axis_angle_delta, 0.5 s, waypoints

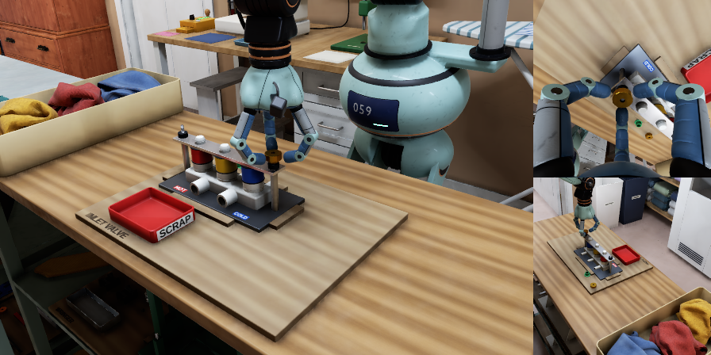R 573 140 113, 0 0 -100, 31 -95 0, 33, tips 0 -25 133, 21 12 133, -21 12 132. Base. Camera 1068 603 436, -64 -62 -46, -68 73 -4

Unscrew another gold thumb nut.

position: 0.0 0.0 0.0; rotation: 0.00 0.00 -1.00 54.6; gripper: 2.4; thumb: 0.0 0.6 0.0; index: -0.4 -0.2 0.0; middle: 0.4 -0.2 0.0
